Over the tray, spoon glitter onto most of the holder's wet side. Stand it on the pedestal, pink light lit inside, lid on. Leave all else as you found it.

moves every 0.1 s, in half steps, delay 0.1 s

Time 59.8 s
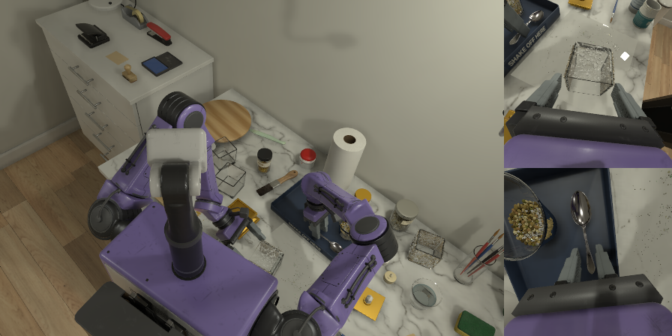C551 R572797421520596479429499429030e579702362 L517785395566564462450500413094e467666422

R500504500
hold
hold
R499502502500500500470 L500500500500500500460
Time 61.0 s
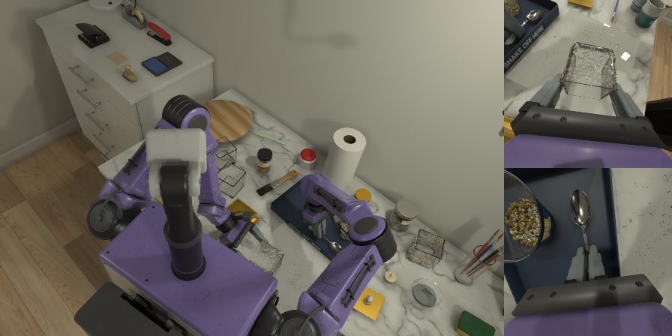C551 R572798421520596479429500429010e579702363 L518786394567564462451500413088e469668422

hold
hold
hold
hold
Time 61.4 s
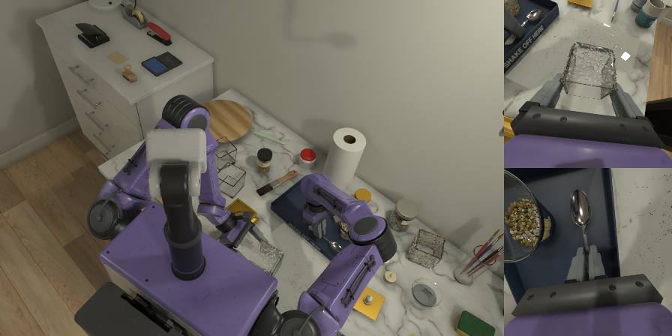C551 R572798421520596479429500429010e579702363 L518786394567564462451500413088e469668422

hold
hold
hold
hold
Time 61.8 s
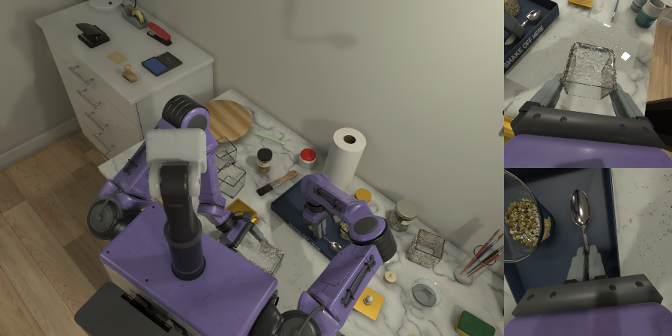C551 R572798421520596479429500429010e579702363 L518786394567564462451500413088e468668422

hold
hold
hold
hold
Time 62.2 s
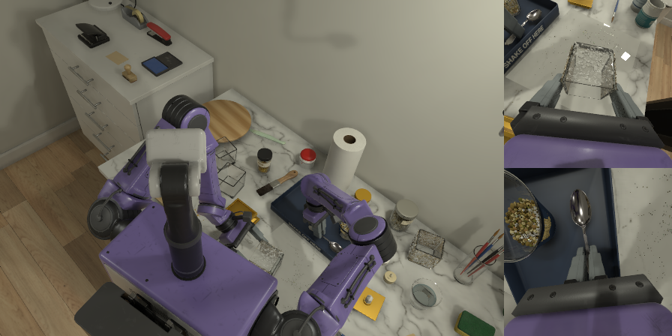C551 R572798421520596479429500429010e579702363 L518786394567564462451500413088e468668422

hold
hold
hold
hold
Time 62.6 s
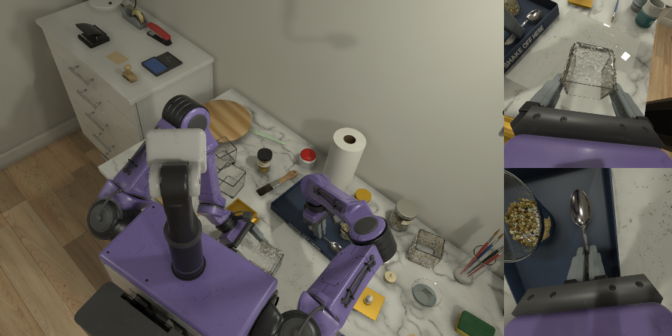C551 R572798421520596479429500429010e579702363 L518786394567564462451500413088e468668422

hold
hold
hold
hold
R500490500 L500494500
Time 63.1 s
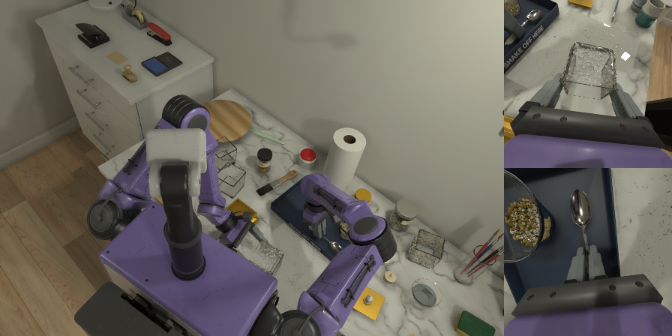C551 R572798421520596479429500429010e579702363 L518786394567564462451500413088e468668422

R500472500 L501484503
R500442500e511468485 L505466507
R499418497499496502500e514458480 L512450519
R494400494499488509500 L528440539500502500500
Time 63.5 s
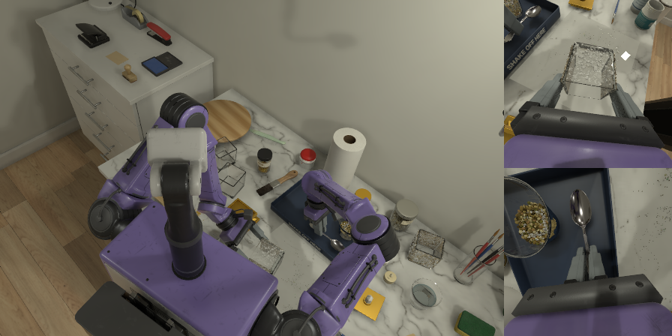C551 R572792421520596480429500429010e580700362 L519783395566565462451500413088e467666421

R491396492498476520500 L543442562500504500500e474462481
R486396492499460534500 L560450585502504501500e490478485
R484404491499446546500 L567464596502504501500e508498491
R491412492504438553500 L572476604502504501500e522514499
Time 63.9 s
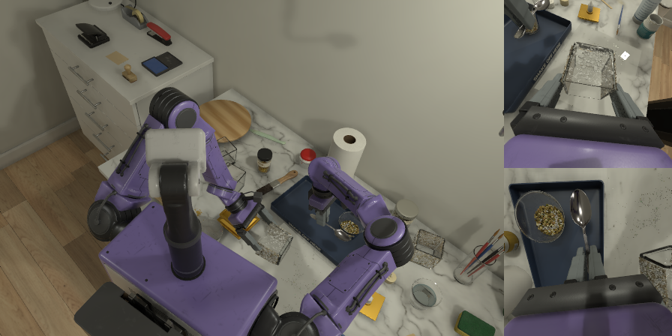C551 R570775420511598482442491419010e584692356 L526774406565566461448500414088e463659418

R499420495509434553500 L572486604502504501500e529530505
R508432498513432554500 L573492606502504501500e534542513
R516446500519432552500 L573498606502504501500e536552518
R525464501521434551500 L573504606502504501500e537564524
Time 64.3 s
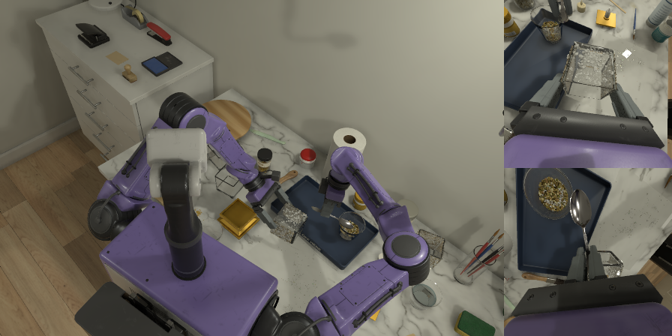C551 R570761419486598486482484403010e591692346 L538772423562567459446500416088e468663418

R532478497524438546500 L572512604e537576528
R528490495520452537500 L571522598503504499500
R522496494516466525500 L564530590
R509500496508482514500 L548530569501502498500
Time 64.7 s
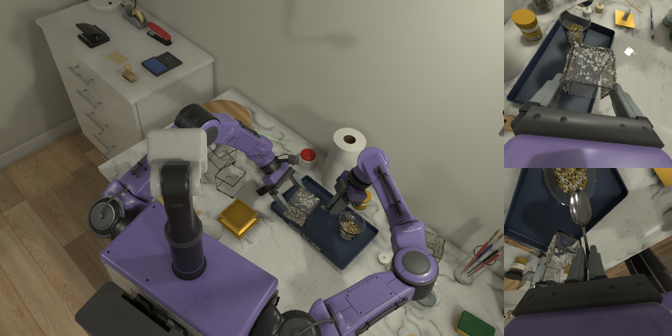C551 R575757419465593490518497402010e596699341 L551775441560568458443500418088e475675422

L532524548501500498500
R498500499502498501500 L516512528
hold
hold
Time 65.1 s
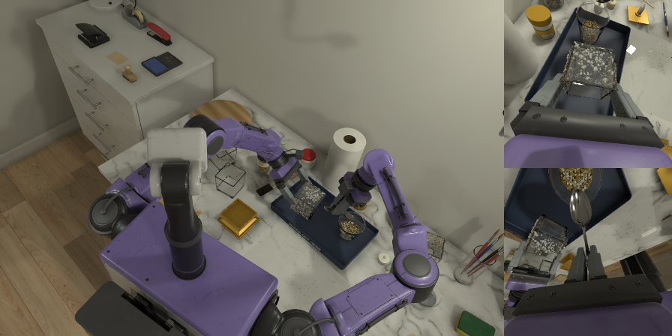C551 R576757419461592491524500403010e596701340 L556779449559569458442500418088e477688426

L499498497498500499500
hold
hold
R504498500497500514500 L500498500
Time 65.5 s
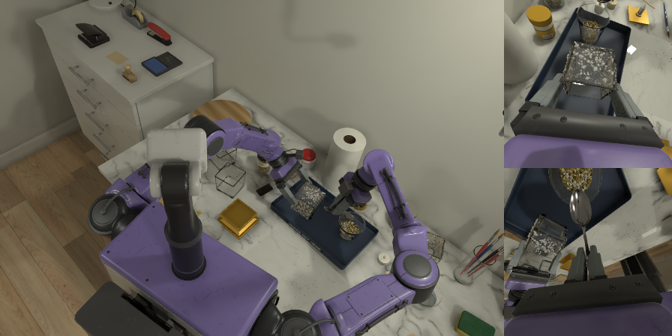C551 R576757419462592491524500403010e597701340 L556779449559569458442500418088e477688426

R511496501492500530500
R520500505488500549500
R526506508488500558500
R524530507489500551500
